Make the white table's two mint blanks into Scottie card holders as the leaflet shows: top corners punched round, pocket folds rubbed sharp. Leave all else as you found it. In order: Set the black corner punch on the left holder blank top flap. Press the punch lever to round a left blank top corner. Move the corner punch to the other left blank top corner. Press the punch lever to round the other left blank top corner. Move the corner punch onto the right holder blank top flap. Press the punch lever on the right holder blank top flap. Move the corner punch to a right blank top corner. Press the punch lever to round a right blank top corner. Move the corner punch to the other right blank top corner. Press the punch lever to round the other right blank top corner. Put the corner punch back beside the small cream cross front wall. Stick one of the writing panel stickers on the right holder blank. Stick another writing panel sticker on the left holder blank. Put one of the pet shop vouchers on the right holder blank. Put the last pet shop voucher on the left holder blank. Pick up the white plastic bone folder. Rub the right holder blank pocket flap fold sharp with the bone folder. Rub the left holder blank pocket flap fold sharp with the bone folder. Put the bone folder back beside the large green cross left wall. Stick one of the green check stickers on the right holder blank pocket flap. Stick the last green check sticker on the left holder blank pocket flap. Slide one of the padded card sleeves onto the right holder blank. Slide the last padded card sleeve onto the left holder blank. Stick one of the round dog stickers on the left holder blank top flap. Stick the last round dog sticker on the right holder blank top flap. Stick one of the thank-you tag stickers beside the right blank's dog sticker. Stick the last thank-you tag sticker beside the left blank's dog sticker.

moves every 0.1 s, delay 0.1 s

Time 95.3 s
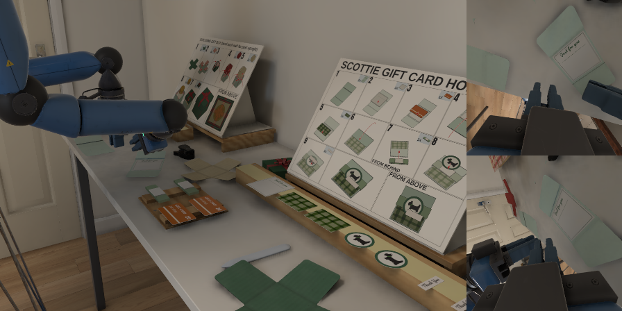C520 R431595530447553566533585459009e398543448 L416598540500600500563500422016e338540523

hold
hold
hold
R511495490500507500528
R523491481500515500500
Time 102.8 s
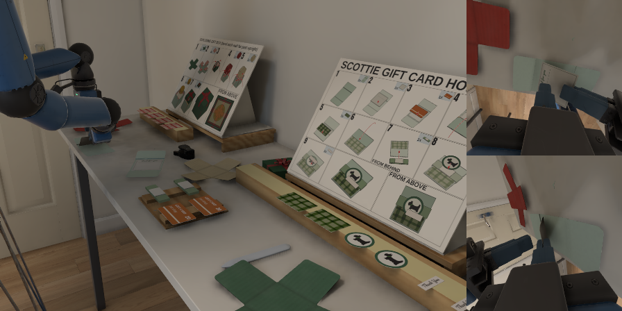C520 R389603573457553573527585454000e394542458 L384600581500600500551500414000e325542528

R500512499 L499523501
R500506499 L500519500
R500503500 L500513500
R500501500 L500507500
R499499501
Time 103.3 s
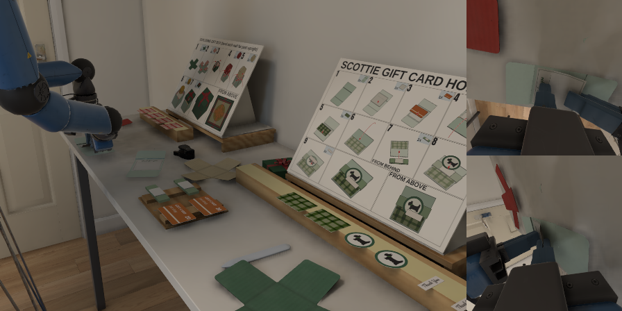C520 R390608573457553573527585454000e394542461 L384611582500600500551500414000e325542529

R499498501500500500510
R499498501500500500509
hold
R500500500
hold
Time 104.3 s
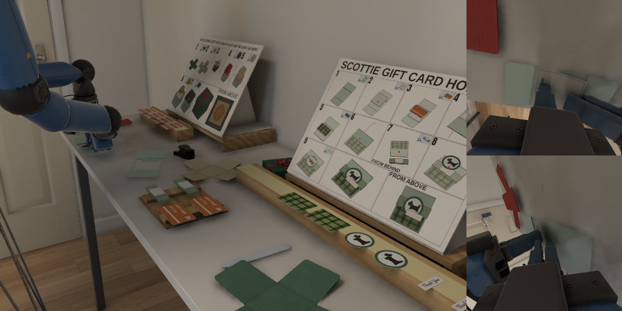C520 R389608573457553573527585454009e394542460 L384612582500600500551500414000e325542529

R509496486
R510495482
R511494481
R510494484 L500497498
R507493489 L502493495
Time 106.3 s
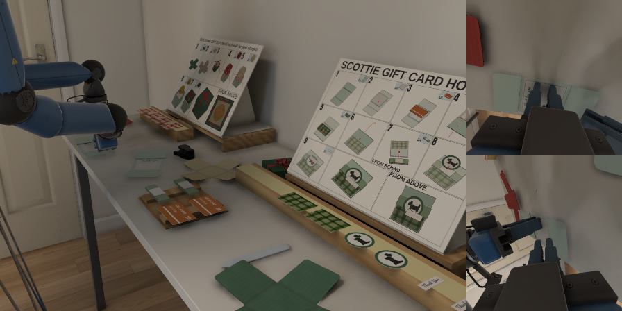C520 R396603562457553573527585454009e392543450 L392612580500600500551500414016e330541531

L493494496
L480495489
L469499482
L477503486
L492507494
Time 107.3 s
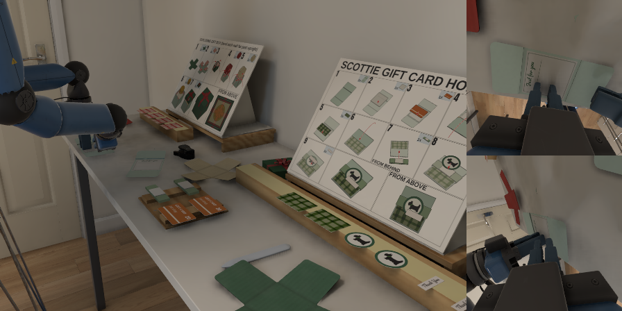C520 R396603562457553573527585454009e392543450 L382612574500600500551500414016e320543524

hold
hold
R500500501
hold
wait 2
R505489493498500499500 L500498500
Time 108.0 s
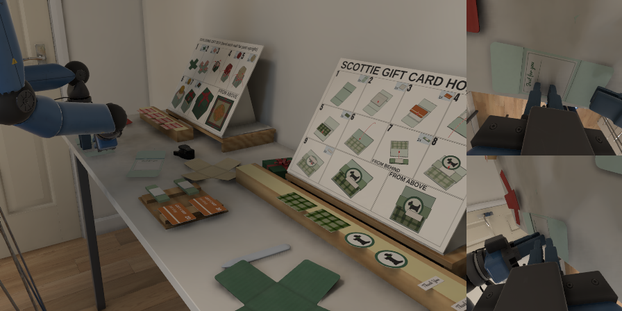C520 R396603562457553573527585454009e392543450 L382612574500600500551500414016e320543524

R511478484496500498540 L500492500
R518469474494500497540 L500480500
R524464464492500495540 L500471499
R529474455490500494540 L500472499
R533489450488500493540 L500478499
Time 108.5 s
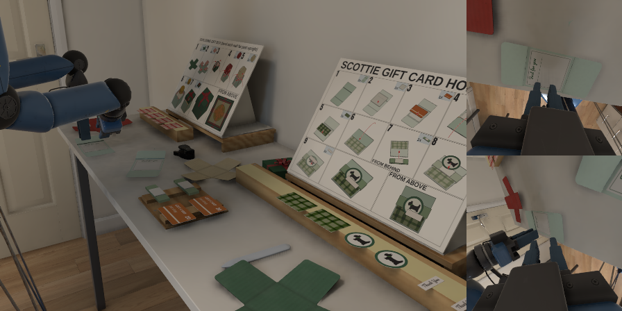C520 R405589548461563567532577445030e388544441 L382602574500600501551500414016e320543524

R536500448487500493540 L500488500
R538505446486499492540
R539507444486499492528 L500500501
R538507444486500492500
R538507443485500492500
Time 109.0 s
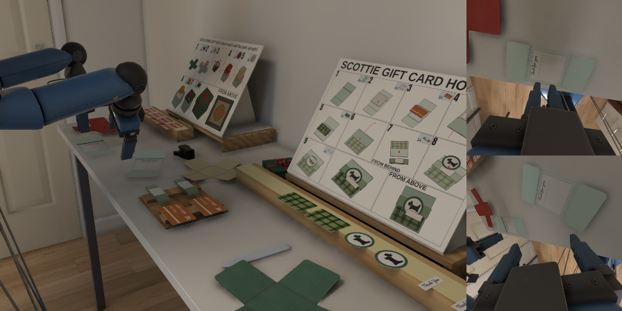C520 R426590518472582549542557429094e383544436 L382598574500600500551500414016e320543524

R538508443485500492500
R539508443486500492500
R539508444486500492500
R539508444485500492500
R539508443485499491500
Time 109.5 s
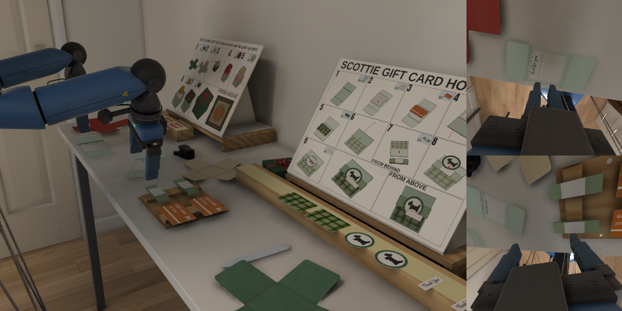C520 R444593490484594529547533418094e382544439 L382598574500600500551500414016e320543524

R539508443485499491500
R537507444486500492500
R530505455488500494500
R522504468491500495500
R512502483495500497500
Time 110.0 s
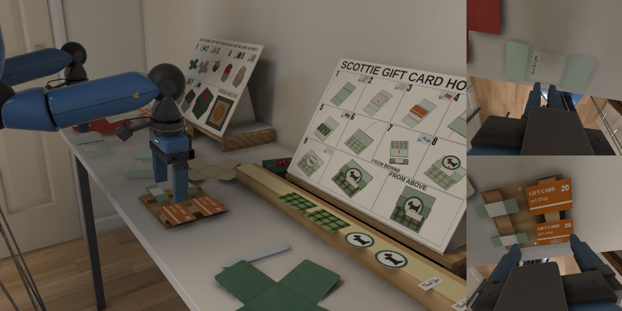C520 R464597461497600505550506414094e388544442 L382598574500600500551500414016e320543524

hold
R501500499
hold
R500501500
R500507500
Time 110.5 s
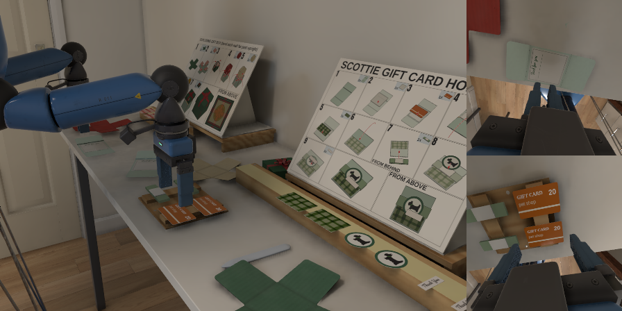C520 R467597457500600500550500414094e389544442 L382598574500600500551500414016e320543524

R499515500
R499521499
R499523499
R500517500
R500509500
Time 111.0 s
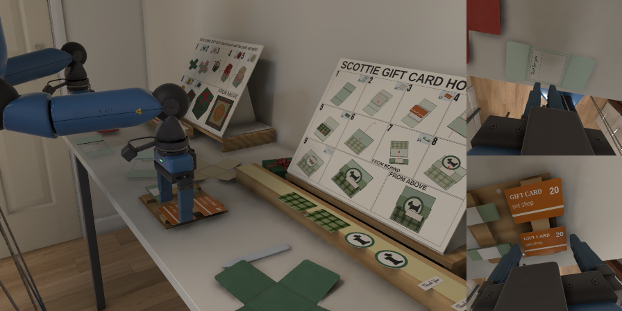C520 R467606456500600500550500414094e389544442 L382598574500600500551500414016e320543524

hold
hold
R500500500500499500488
hold
hold
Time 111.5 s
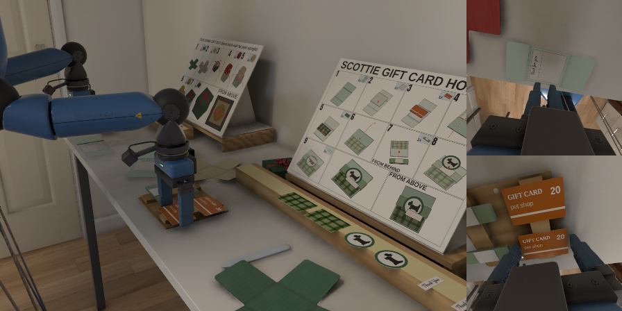C520 R467609456500600500551500414094e389544442 L382598574500600500551500414016e320543524

hold
hold
hold
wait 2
R499493502
R497485507500497500500
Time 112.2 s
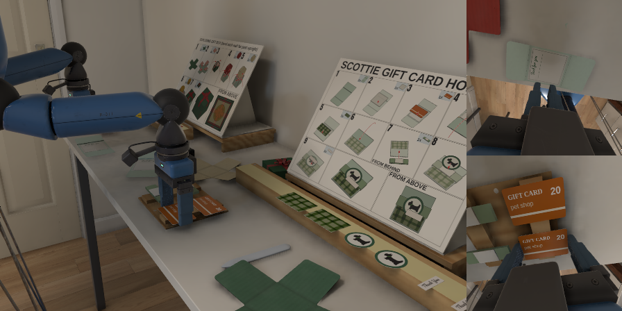C520 R467608456500600500551500414085e389544442 L382598574500600500551500414016e320543524

R491477521500491500500
R484474536500484500500
R478482549500478500500
R475493557500475500500
R474498561500474501500
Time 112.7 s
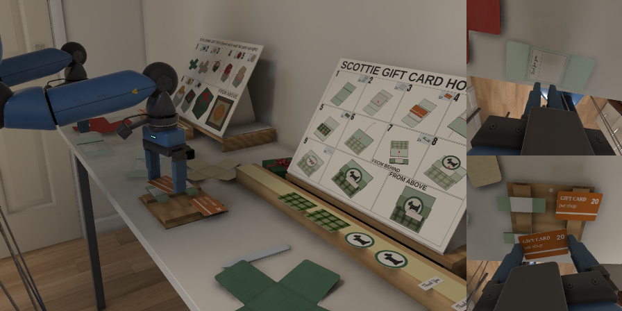C520 R461598471500600500569499428085e387544441 L382598574500600500551500414016e320543524

R473500561501473501500
R474500561501473501500
R474501561501473501500
R474502561501473501500
R474503559501474500500
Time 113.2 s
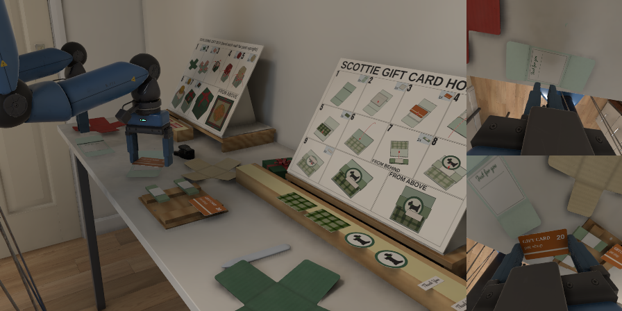C520 R445598508500600499597500475085e393544446 L382598574500600501551500414016e320543524

R479507547501480500500
R486510532501486501500
R494507516501493501500
hold
hold
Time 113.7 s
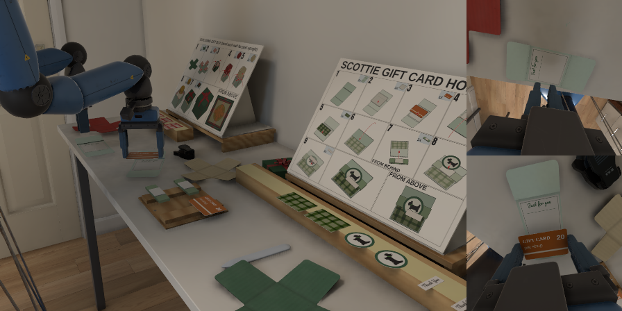C520 R437601527500600500600500503085e397542457 L382598574500600500551500414016e320543524

R499500499
R499501501
R500507505
R501514509
R501519511
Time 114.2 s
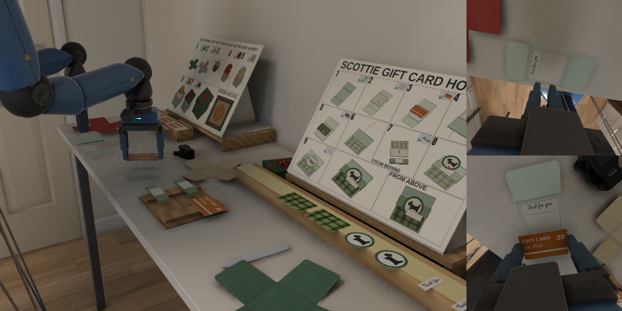C520 R437604528500600500600500503085e398542458 L382598574500600500551500414016e320543524

R501519512
R501514507
R500507503500500500510
R499503500
hold
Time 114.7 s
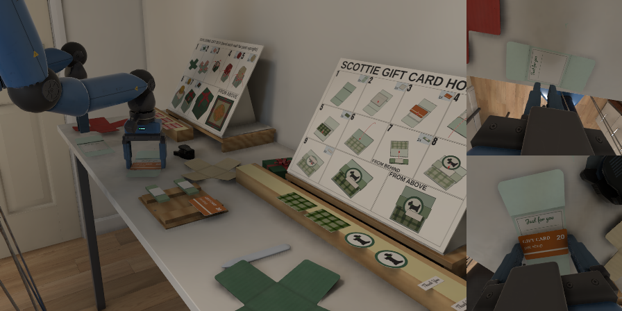C520 R437611532500600499600500502085e400541462 L382598574500600500551500414016e320543524

hold
hold
hold
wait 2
R501493499
R503486496500502499500
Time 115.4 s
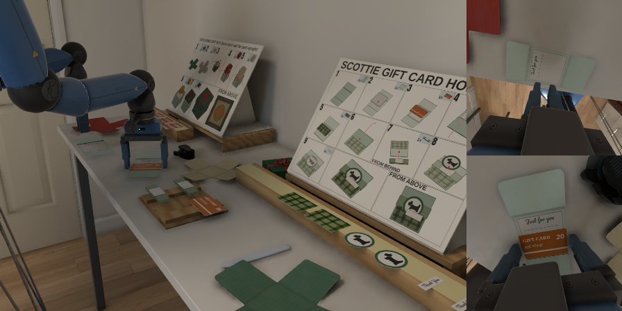C520 R437611532500600500600500502094e400541462 L382598574500600500551500414016e320543524

R509476487500506500500
R516470477500511500500
R524475466500516500500
R529486457500520500500
R533494452500522500500
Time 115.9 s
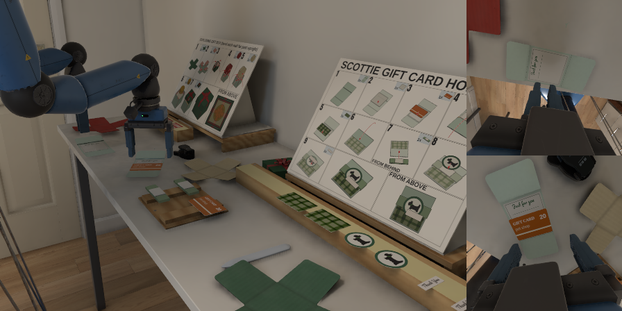C520 R444599522500600500599500487094e399542456 L382598574500600500551500414016e320543524

R535498450499523500500
R535500450499523500500
R535500450500523500500
R535500450499524499500
R535500450499524499500
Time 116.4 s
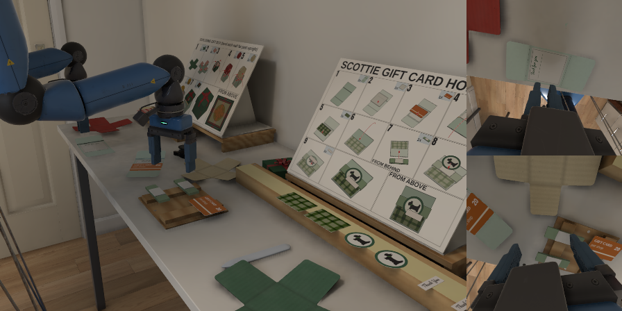C520 R461598498499600501587501450094e398543448 L382598574500600500551500414016e320543524

R535500450499523500500
R534500452499522500500
R527500461499518499500
R519499473499513499500
R510499486
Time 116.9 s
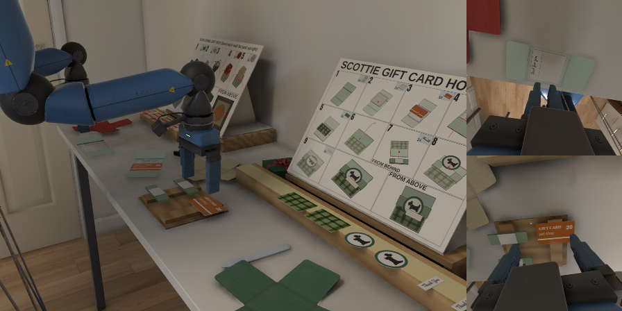C520 R480598470500600500556501417094e404543446 L382598574500600500551500414016e320543524

hold
R500500500500500500500
hold
R500501500
R500507499
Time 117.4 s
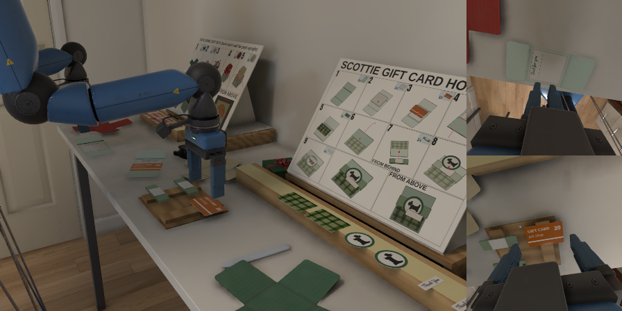C520 R483598466500600500551500414094e406542446 L382598574500600500551500414016e320543524

R500514499
R499520499
R500523500
R500517500
R500509500
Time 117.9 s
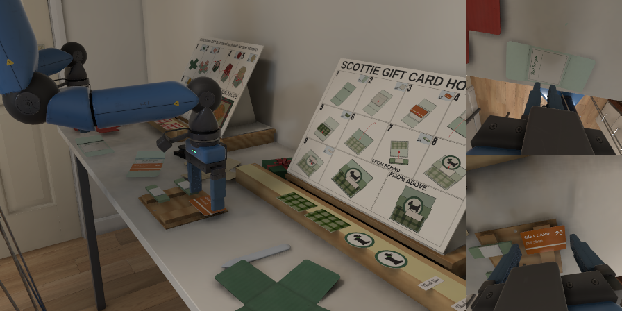C520 R483606466500600500551500414094e406542446 L382598574500600500551500414016e320543524

hold
hold
R499500500500501500488
hold
hold
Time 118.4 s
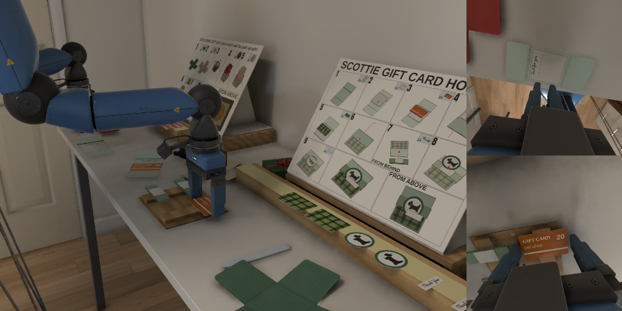C520 R483609466500600500550500414094e406542446 L382598574500600500551500414016e320543524

hold
hold
hold
R499492502500499500500 L488499490
R495484506500497500500 L473499478
R484477517500492500500 L459500467
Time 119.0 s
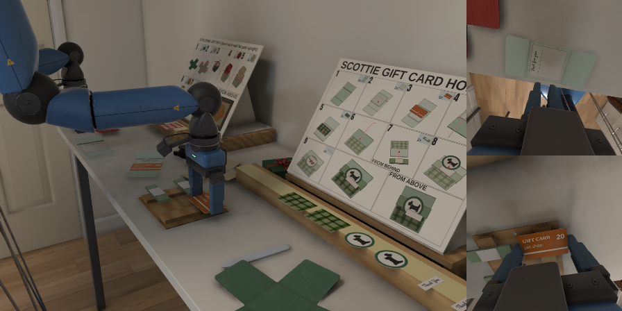C520 R483606467500600500551500414085e405542446 L378598571500600500551500414016e318544522

R472474530500486500500 L449500459
R462482541500482500500 L445500456
R457493547500480500500 L447500458
R456498550500478500500 L457501465
R456500550500477501500 L470501475
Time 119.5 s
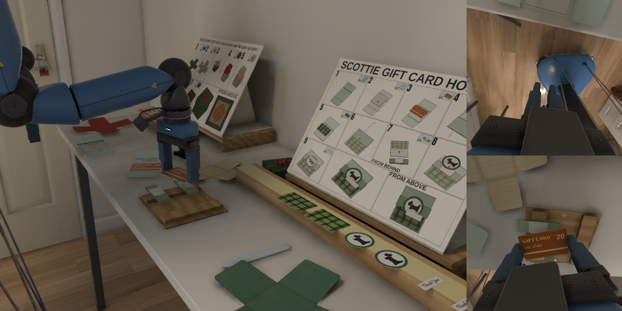C520 R464598487501600499575499434085e396543446 L351598549501600501551500414016e291540501

R456501551501477501500 L485500487
R456501551501478501500 L496500496
R455501551500478501500 L500500500
R455500551500478501500
R455500551501478501500
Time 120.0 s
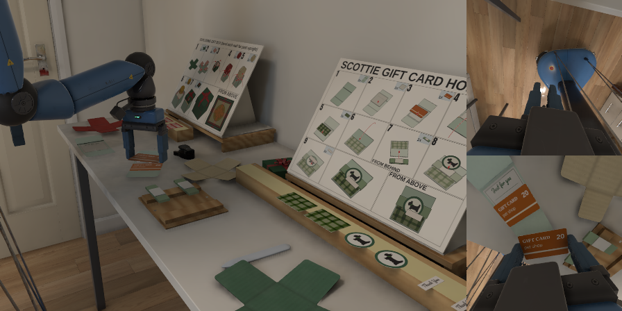C520 R442598511500600499594499467085e394544448 L345598544500600501551500414016e282536494

R454500550501478501500
R455500550501477500500
R455500551501477500500
R455500552501478501500
R455500551500478501500
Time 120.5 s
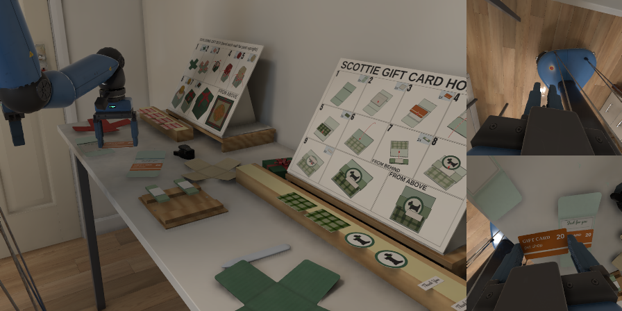C520 R415598542501600499599499513085e395541463 L345598544500600501551500414016e283536494

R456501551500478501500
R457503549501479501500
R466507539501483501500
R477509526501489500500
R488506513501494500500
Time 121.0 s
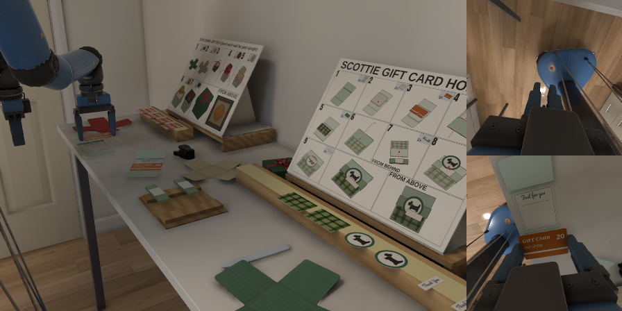C520 R394600566500600499588500548085e391533486 L345598544500600500551500414016e283536494

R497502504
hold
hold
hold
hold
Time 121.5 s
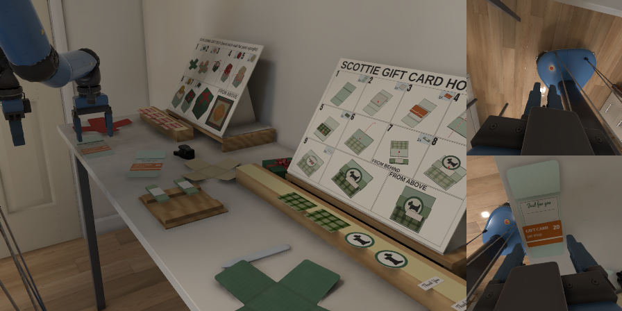C520 R392602568500600500586500551082e390531489 L345598544500600500551500414016e283536494

hold
R500502500500500500464
R499505500
R499508501
R499510501
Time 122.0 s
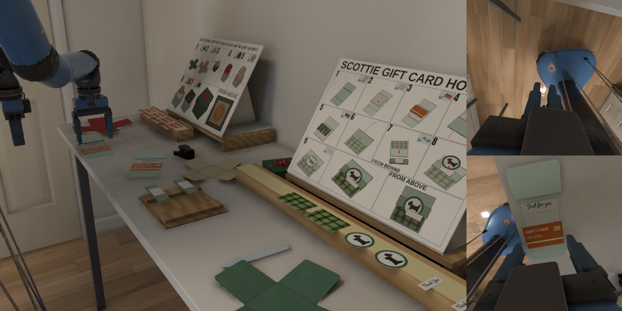C520 R392603568500600500586500551082e390530489 L345598544500600500551500414016e283536494

R499510501
R499510501
R499510501
R499510500
R500508500
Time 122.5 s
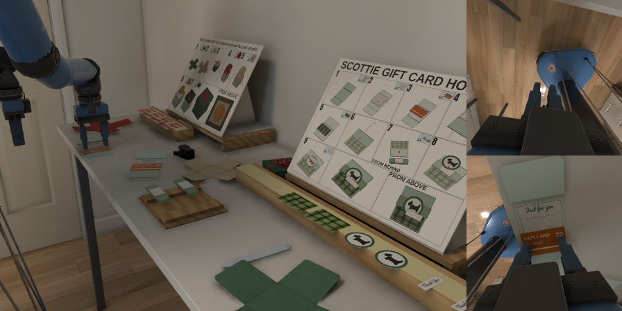C520 R391609569500600500586500551047e390529492 L345598544500600500551500414016e283536494

R500506500
R500503502
R499502503
R498502505500501501500
R497502506
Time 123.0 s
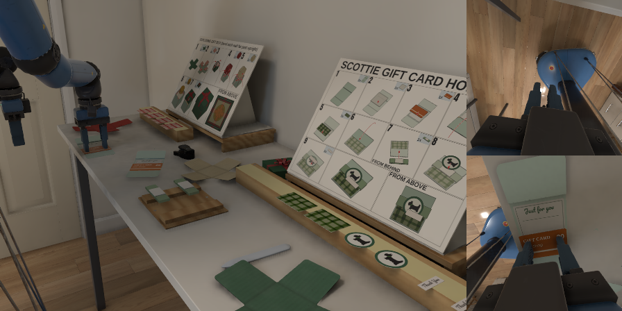C520 R391611570500600500586500551046e390528494 L345598544500600501551500414016e283536494

R497502506500501500500
R497502506500501500500
R497502504500501500500
R498502503
hold
